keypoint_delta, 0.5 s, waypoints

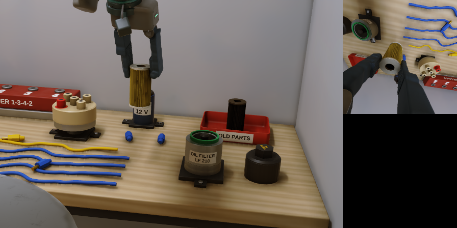R -72 227 914, 8 95 30, -96 -1 26, 43. Camera 429, 1 33 94, 100 -4 0

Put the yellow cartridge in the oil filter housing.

R618512469502498489530499505
